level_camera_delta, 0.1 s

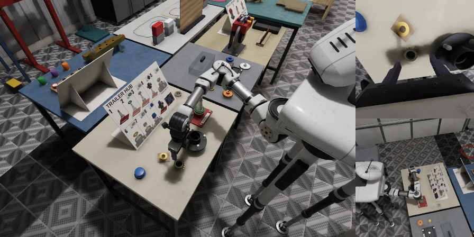R 2 843 497, 0 100 0, 49 0 87, 75. Base. Camera 944, 0 77 64, 100 0 0

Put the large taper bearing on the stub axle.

R491520480500487500502 B500500500
